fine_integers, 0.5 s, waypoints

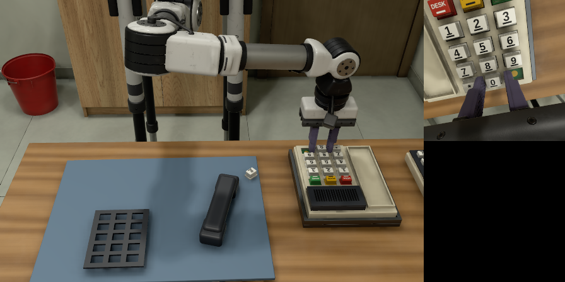R 556 320 52, 0 -1 -100, -1 -100 1, 29. Base. Camera 1336 58 725, -77 2 -64, 2 100 0
55646,32019,5228,31350,-159,53,2860,0,0,0

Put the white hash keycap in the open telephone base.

55696,31904,7169,31380,-150,56,2230,-61,25,6
